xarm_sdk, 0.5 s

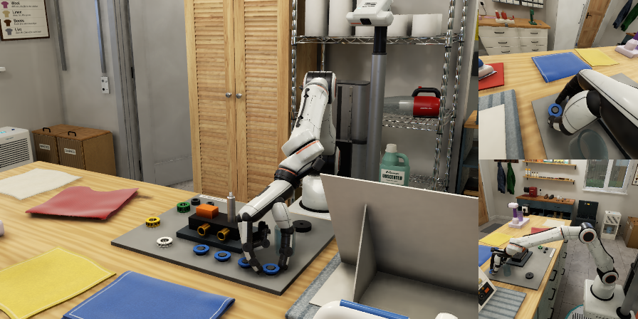R 826 145 34, 30 31 -90, 70 -71 0, 20, tips 22 37 176, 22 94 178, 9 61 99, -14 57 89, -30 57 80. Base. Camera 1719 571 578, -84 -47 -29, -48 88 -2
arm.set_servo_cartesian([825.5, 144.8, 33.5, -179.7, -25.4, 44.7])
arm.set_gripper_position(122)
arm.move_thumb(21.6, 36.6, 176.5)
arm.move_index(21.6, 93.6, 177.6)
arm.move_middle(9.4, 61.4, 99.0)
arm.move_ring(-14.0, 57.2, 88.8)
arm.move_little(-29.9, 56.7, 79.6)
base.move(0.0, 0.0, 0.0)

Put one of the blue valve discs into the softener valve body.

arm.set_servo_cartesian([826.7, 144.7, 43.2, -179.8, -25.4, 44.7])
arm.set_gripper_position(32)
arm.move_thumb(21.5, 40.0, 175.5)
arm.move_index(21.6, 90.8, 177.1)
arm.move_middle(9.4, 62.4, 96.3)
arm.move_ring(-14.0, 58.2, 86.0)
arm.move_little(-30.0, 57.4, 77.3)
